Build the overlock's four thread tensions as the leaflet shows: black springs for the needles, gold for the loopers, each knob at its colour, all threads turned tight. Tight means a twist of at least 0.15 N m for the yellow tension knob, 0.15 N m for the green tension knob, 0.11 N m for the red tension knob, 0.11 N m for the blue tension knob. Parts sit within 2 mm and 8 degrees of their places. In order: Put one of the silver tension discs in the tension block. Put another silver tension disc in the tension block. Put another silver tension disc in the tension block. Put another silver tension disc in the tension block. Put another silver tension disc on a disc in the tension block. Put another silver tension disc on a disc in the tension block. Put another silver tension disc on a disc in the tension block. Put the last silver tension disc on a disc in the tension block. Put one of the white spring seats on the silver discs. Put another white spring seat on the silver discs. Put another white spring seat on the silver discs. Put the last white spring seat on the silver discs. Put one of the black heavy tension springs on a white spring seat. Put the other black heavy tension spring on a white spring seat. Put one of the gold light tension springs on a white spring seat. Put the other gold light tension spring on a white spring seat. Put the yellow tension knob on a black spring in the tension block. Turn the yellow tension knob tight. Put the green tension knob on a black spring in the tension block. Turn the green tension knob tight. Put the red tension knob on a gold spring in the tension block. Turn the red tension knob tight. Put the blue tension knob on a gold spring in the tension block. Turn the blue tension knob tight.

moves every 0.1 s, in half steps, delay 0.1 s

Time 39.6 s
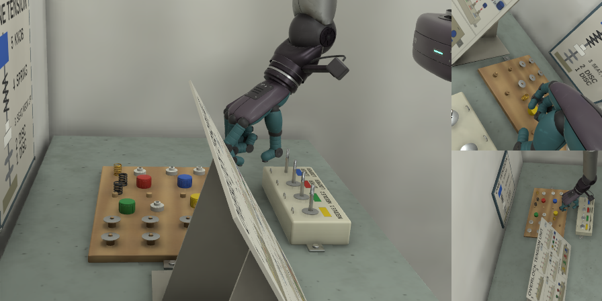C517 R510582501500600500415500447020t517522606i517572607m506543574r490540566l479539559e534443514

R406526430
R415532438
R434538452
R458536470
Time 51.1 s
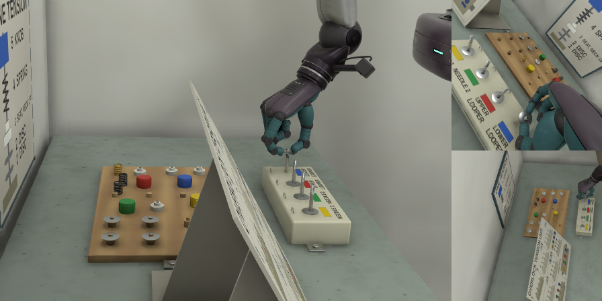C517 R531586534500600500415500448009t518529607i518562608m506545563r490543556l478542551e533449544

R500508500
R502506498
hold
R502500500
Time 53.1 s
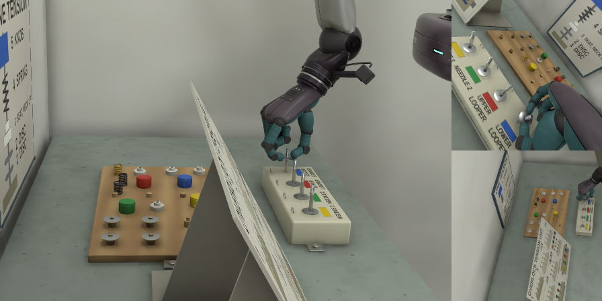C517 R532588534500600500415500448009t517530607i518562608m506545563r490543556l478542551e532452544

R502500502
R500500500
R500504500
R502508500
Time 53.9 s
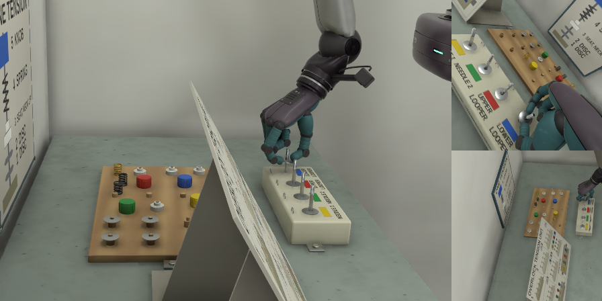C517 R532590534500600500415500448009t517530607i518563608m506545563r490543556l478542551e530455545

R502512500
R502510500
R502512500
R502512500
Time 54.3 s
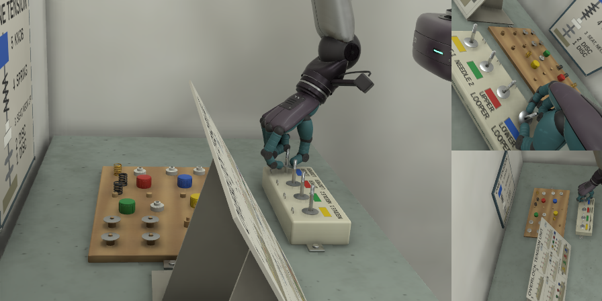C517 R532592534500600500415500447009t517530607i518563608m506545563r490543556l478542551e529457545

R502512500
R502510500
R502508500
hold
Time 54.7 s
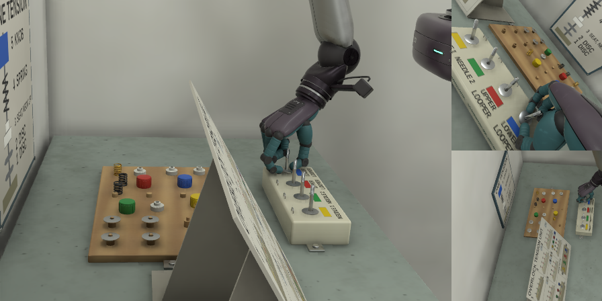C517 R532594534500600500415500448009t517530607i518563608m506545563r490543556l478542551e529459546

R502498500
hold
hold
hold
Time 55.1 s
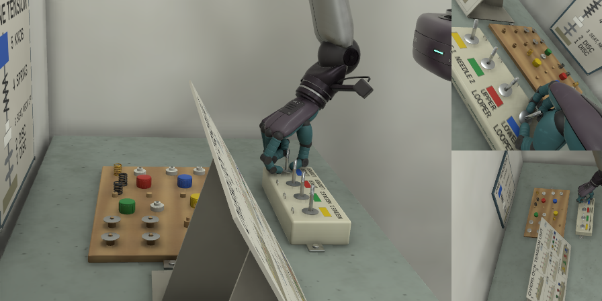C517 R532594534500600500415500448009t517530607i518563608m506545563r490543556l478542551e529459546

hold
R502500500
Rt501502498i500497499
Rt500500499i500499500
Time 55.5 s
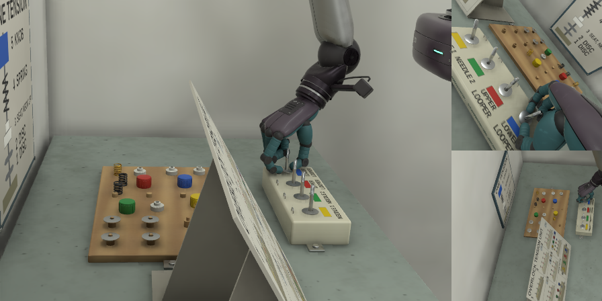C517 R532594534500600500415500448009t517530607i518563608m506545563r490543556l478542551e529459546

Rt500498500i500502500
Rt500495501i500504500
Rt499491500i499509499m500499503r500499502l500499501
Rt499494499i499509499m500498507r500497503l501497503
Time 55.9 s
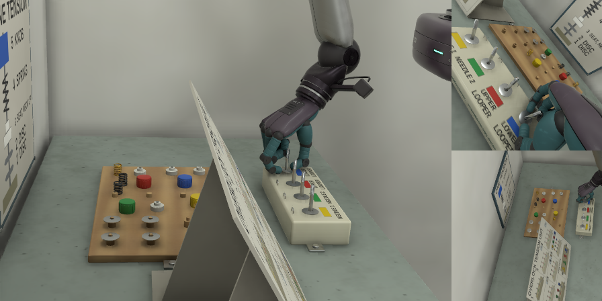C517 R532594534500600500415500448014t518526607i518566608m506545563r490543556l478542551e529459546

Rt499497499m500498507r500498506l500499504
Ri499501500m500500506r500499504l500499503
R502490500m500500504r500500503l501500505
R502476500i500498500m500500503r500500502
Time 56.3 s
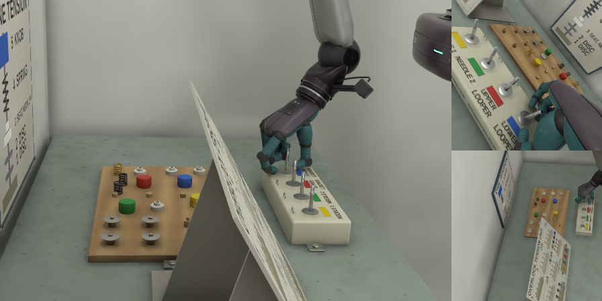C517 R532594534500600500415500448022t516521606i517573607m506543572r490540562l478540555e529459546

R502456500i500499500r500500502l501500504
R502436500r500500502l500500502
R491434487r500500502
R471448465500498500500
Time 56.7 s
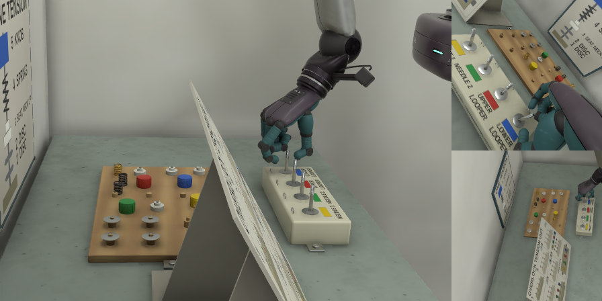C517 R532586534500600500415500448021t516521606i517572608m506543574r490540564l479539559e534448544

R449470437500496500500m500500501r500500501
R429484416500494500500
R420494405500492500500
R416498398500492500500
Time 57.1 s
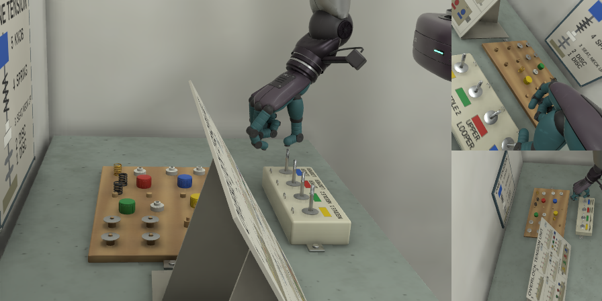C517 R522581523500600500416500445021t516521606i517572608m506543574r490540565l479539560e536442532

R416502398500492500500
R414504398498492502500
R414506400500492502500
R416508400500492502500
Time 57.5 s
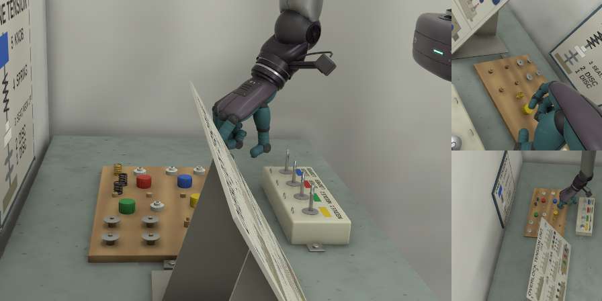C517 R507581504500600500419500441021t516521606i517572608m506543575r490540566l479539560e534443522

R416510400500492500500
R416514400500492500500
R416518400500494502500
R416522400500494502500
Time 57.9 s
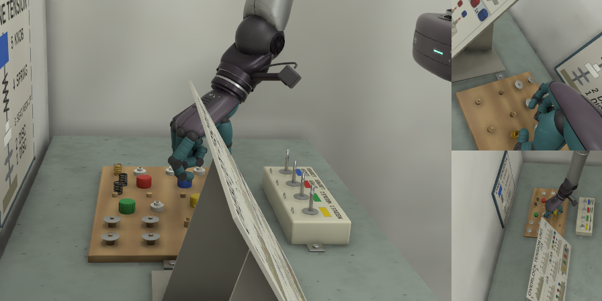C517 R491584486501600500422501437021t516521606i517572608m506543575r490540566l479539560e531448514

R427528413498494502500
R443534435498494502500
R465532461
R484522481500498502500
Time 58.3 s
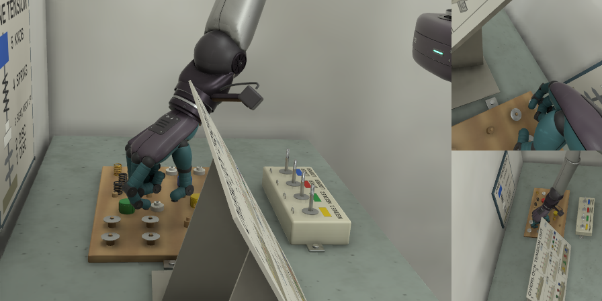C517 R479589471500600500425500434021t516521606i517572608m506543575r490540566l479539560e526457510

hold
hold
R502500504
hold
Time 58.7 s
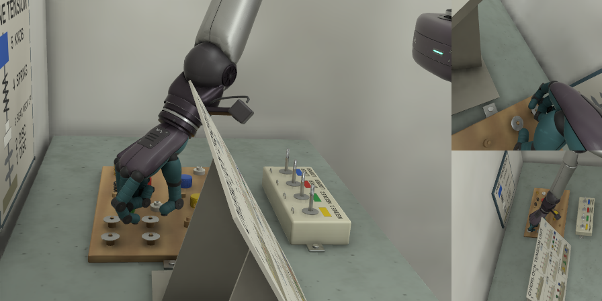C517 R477591469500600500425500434021t516521606i517572608m506543575r490540566l479539560e525459509

hold
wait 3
R502496502
hold
hold
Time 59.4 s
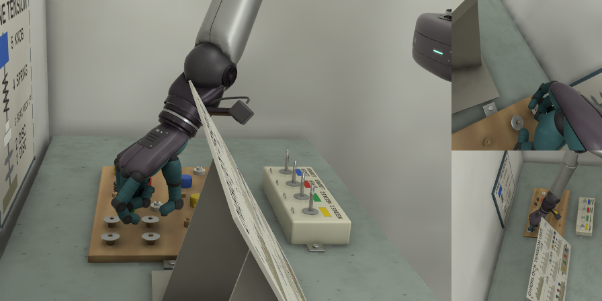C517 R477592469500600500425500434021t516521606i517572608m506543575r490540566l479539560e525459509

hold
R502512502
R502526502e491524489
R502534502e489530487
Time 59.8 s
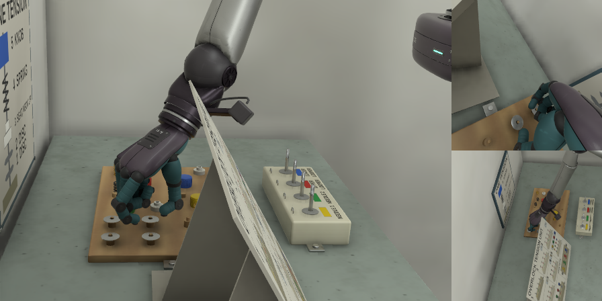C517 R477593469500600500425500434021t516521606i517572608m506543575r490540566l479539560e525460509

R502532500e491528487
R504524502e493524491
R502516502e494516495
Re496510498
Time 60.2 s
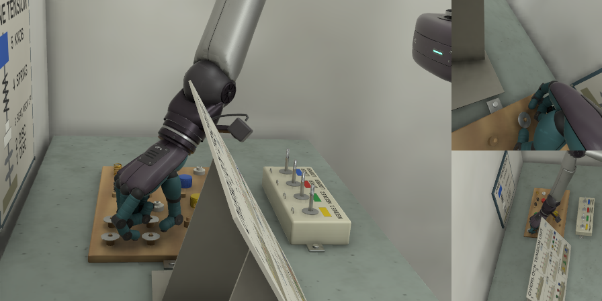C517 R478598469500600500425500434021t516521606i517572608m506543575r490540566l479539560e523464507

hold
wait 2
Rt501505500i501495500
R504498500
Ri501495500
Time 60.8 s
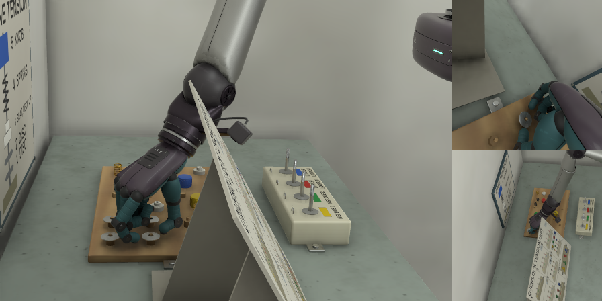C517 R477599469500600500425500434019t517522606i517571608m506543575r490540566l479539560e523465507

Rt500502500i500495500
Ri500495500
Rt500502500i500495500
Rt500503500i500495500
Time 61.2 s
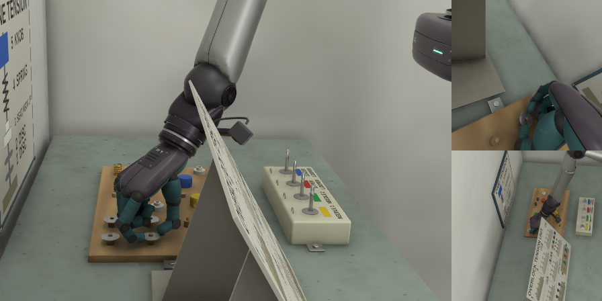C517 R478599469500600500425500434011t517527606i518563608m506543575r490540566l479539560e523465506

Rt500500499i500499499
Rt501503498i501497498m500500498r500501499l500500498
Rt501504498i501496498m500500497r500500497
R502496502m500500497l501500497
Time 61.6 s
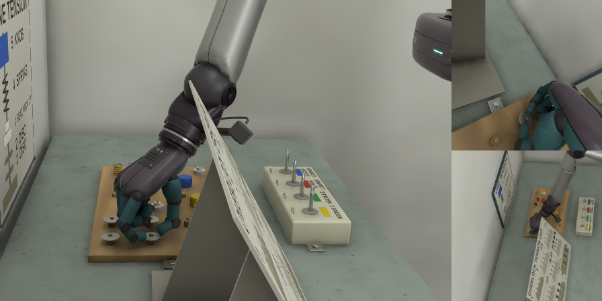C517 R478599469500600500425500434010t517527606i518563607m507543573r490540565l479539559e523465506

R502488502t500504498m500500497r500500497
R502474500m500500497r500500497l501501498
R502456500m500500497l500500498
R510444503m500500497r500500497l500500498
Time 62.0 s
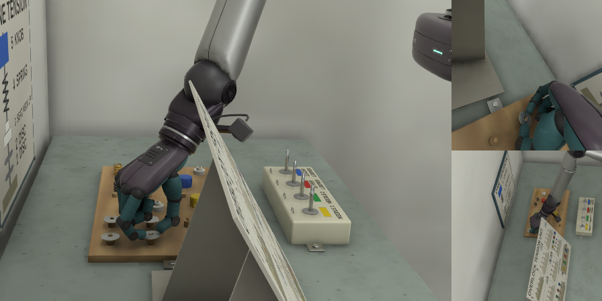C517 R478596469500600500425500434009t517529607i518563608m507543569r491540561l479540556e524462507

R527440510
R553442519i501494497m500500497r499501497l500501498
R578448527
R598458533m500500497l500501498
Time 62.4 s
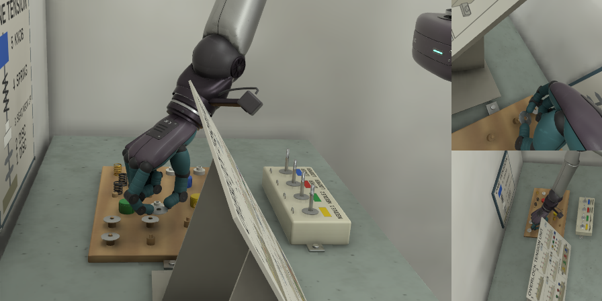C517 R482587471499600500425500434009t517529607i518564608m507543566r490540558l479540554e528454508

R609470536
R613478536m500501498r500501499
R613484538e528468480
R613488538e524476482
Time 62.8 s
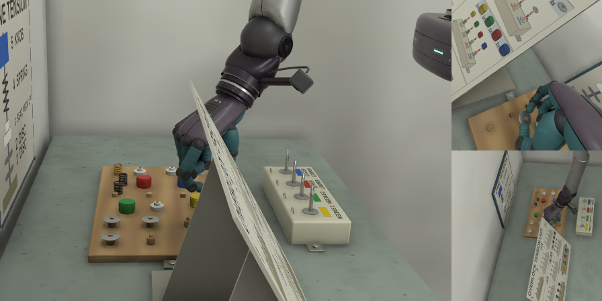C517 R502581477499600500425499434010t517529607i518563608m507544563r490541557l478541552e536442504

R615492538m500501500r500502499l500501499e515484483
R615496538e507494487
R615498538e499506488
R603504535e489516489
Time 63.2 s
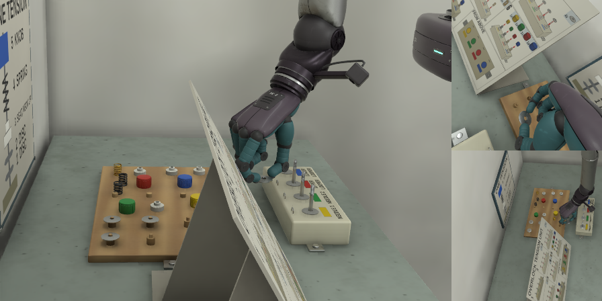C517 R522579484499600500425499434010t517529607i518563608m507545563r490543556l478542551e538441501

R584508527e483526490
R557512519e481528492
R531512511e484522495
R514508505e490512497
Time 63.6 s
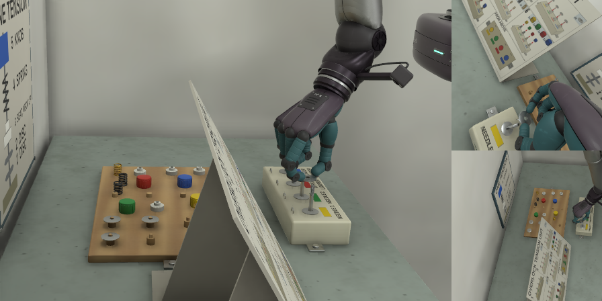C517 R535580488499600500425499434010t517529607i518563608m507545563r490543556l478542551e536444500

Re496504498
hold
hold
R502500502
R502502504
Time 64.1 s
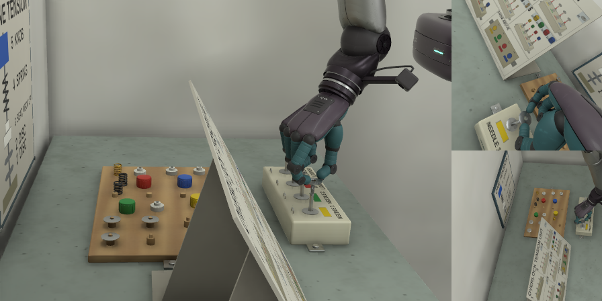C517 R537582489500600500425500434010t517529607i518563608m507545563r490543556l478542551e535446499

R502504504
R502504504
R502506502
R502506502
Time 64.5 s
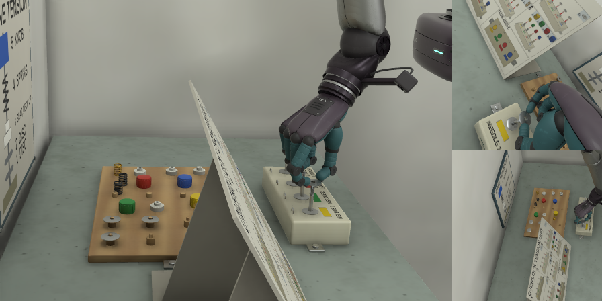C517 R537582489500600500425500434010t517529607i518563608m507545563r490543556l478542551e534447499

R502508502
R502508502
R502512502
R502512502
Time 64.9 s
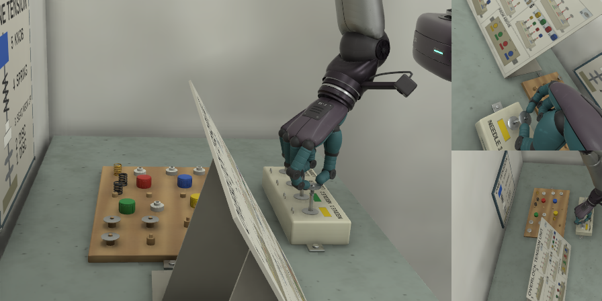C517 R537584489500600500425500434010t517529607i518563608m507545563r490543556l478542551e533449499

R502512500
R500512500
R500512500
hold
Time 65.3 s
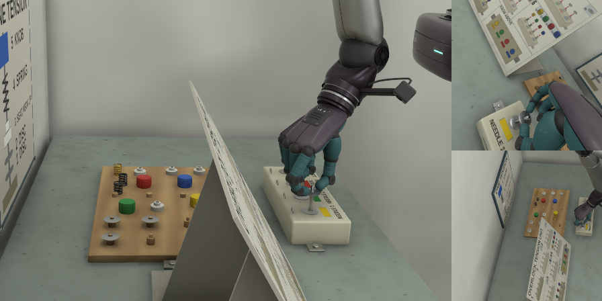C517 R537587489500600500425500434010t517529607i518563608m507545563r490543556l478542551e531452498

R502502500
R504500502
hold
R504500504
R502502504
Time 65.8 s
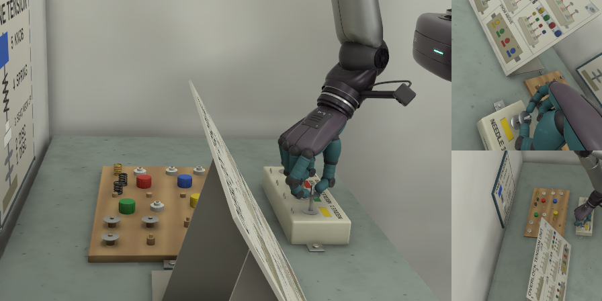C517 R537587489500600500425500434010t517529607i518563608m507545563r490543556l478542551e531453498

hold
R500502502
R502504500
R502508500
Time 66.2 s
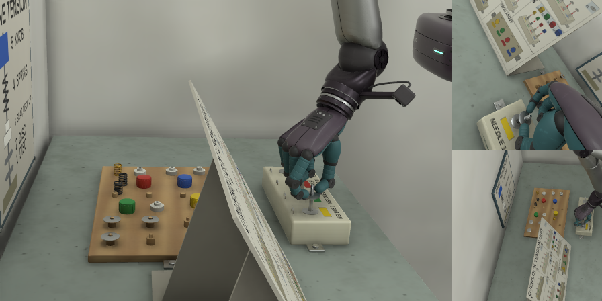C517 R537588489500600500425500434010t517529607i518563608m507545563r490543556l478542551e530453498

R502512502
R502512502
R502512502
R502512502
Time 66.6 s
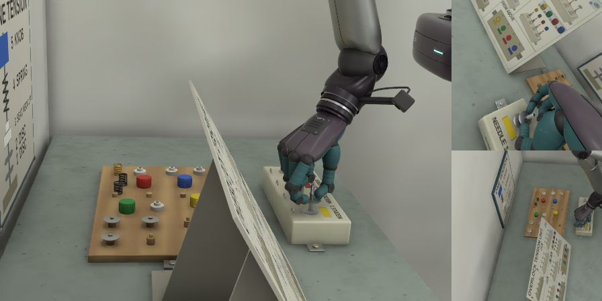C517 R537590489500600500425500434010t517529607i518563608m507545563r490543556l478542551e529456498

R502512502
R502512502
R502512502
R502510500
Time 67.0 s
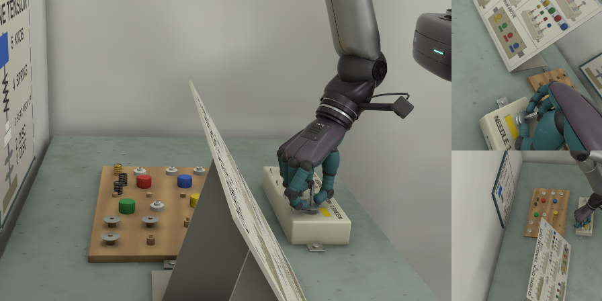C517 R537593489500600500425500434010t517529607i518563608m507545563r490543556l478542551e528459498

hold
hold
R502500502
hold
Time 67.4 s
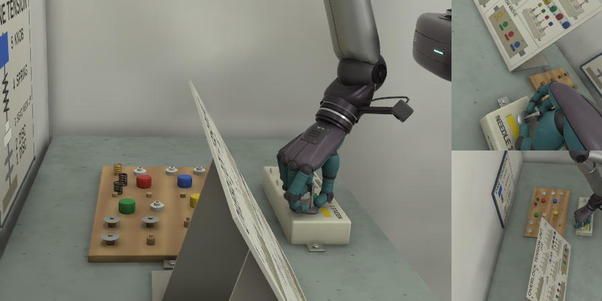C517 R537593489500600500425500434010t517529607i518563608m507545563r490543556l478542551e527460497

hold
Rt500502499i500496499
Rt500501500i500499500
Rt500498500i500502500
Rt500496500i500504500
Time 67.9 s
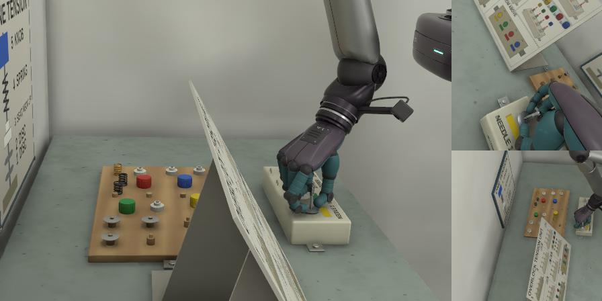C517 R537593489500600500425500434011t517528607i518564608m507545563r490543556l478542551e527460497

Rt499492501i499509500m500499502r500499501l500499501
Rt499495500m500499505r500499502
Ri499504500m500498507r500498506l501498505
Rt500500499m500499507r500499504l501499503
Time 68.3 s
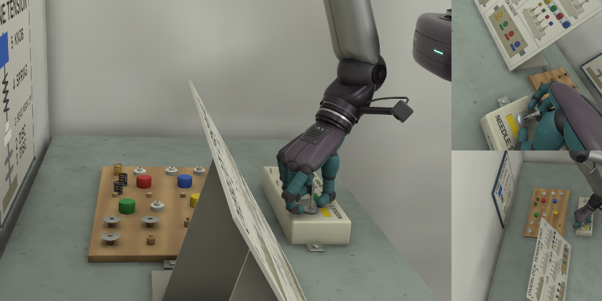C517 R537593489500600500425500434021t517522607i517572608m507544568r490542558l478541553e527460497

R502494502m500500506r500499507l501499506
R502480502
R502462502r500499503l500499504
R502442502r500500502
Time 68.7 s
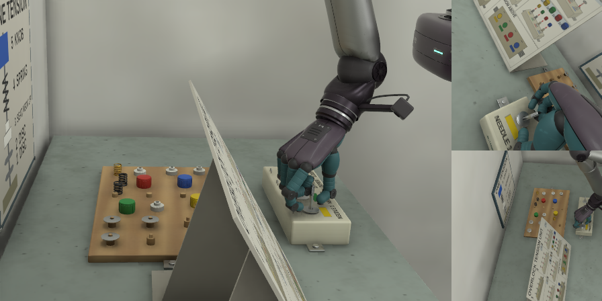C517 R537590489500600500425500434021t517522607i517572608m507543574r490540565l479539559e529457498

R492436501500498500500r500500501
R462446499500494500500
R428466496500492500500
R394484493500488500500
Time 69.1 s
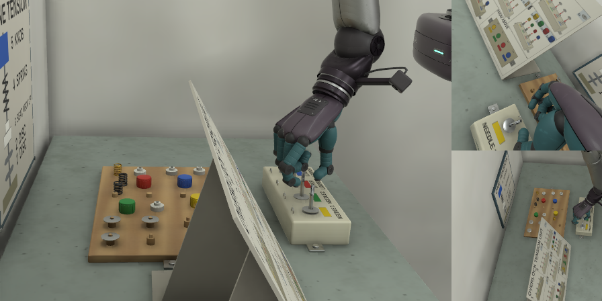C517 R533582489499600500426500432021t517522607i517572608m507544574r490540566l478539560e534446501

R376494491500486500500
R366502492500484500500e490500549
R364506494500484500500e479518552
R366512494500484500500e471532556
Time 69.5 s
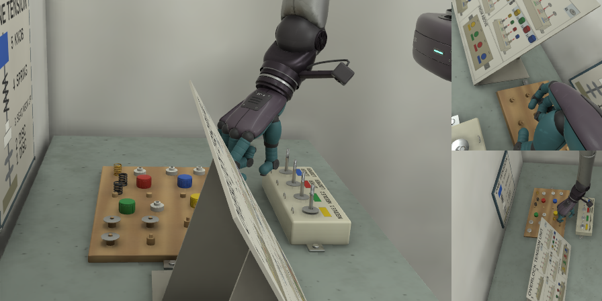C517 R511581487500600500433500426021t517522607i517572608m507544574r490540566l478539560e535442508

R366518492500484500500e465546557
R368526493500484502500e460560549
R380532496500484502500e460568527
R408538496500486502500
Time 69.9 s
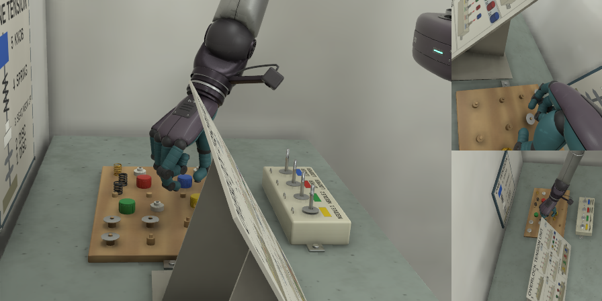C517 R487585485500600500440500420021t517522607i517572608m507544574r490540566l478539560e529449518

R440536497500490500500
R472526498
R490514501
R500504502498500502500
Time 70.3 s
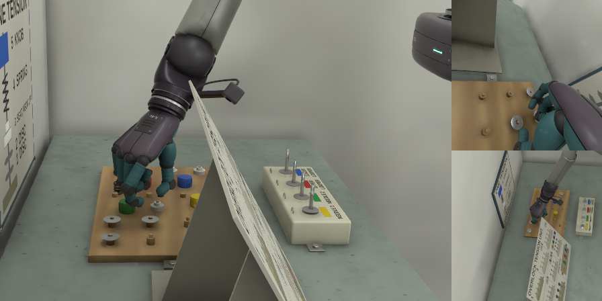C517 R476591484501600501445501416021t517522607i517572608m507544574r490540566l478539560e524459517

hold
hold
hold
R504512500
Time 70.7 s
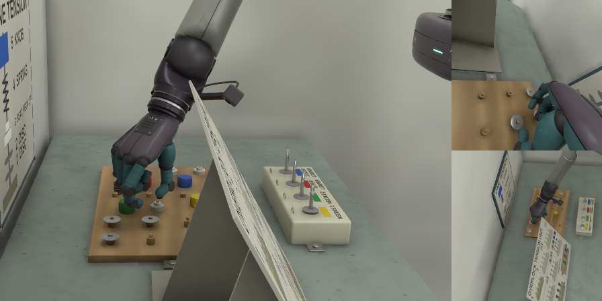C517 R476591484500600500445500417021t517522607i517572608m507544574r490540566l478539560e524460518

R504526498
R504534500
R502532500
R502524502
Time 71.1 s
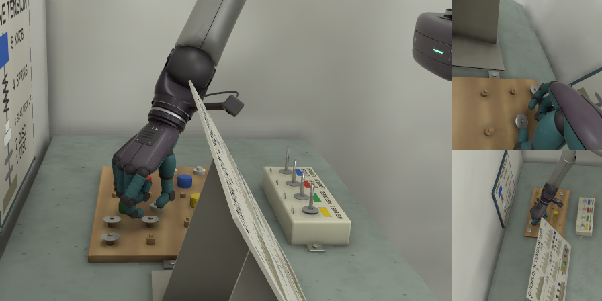C517 R476597484500600500445500417021t517522607i517572608m507544574r490540566l478539560e522464518

R502516500
hold
hold
R502500502
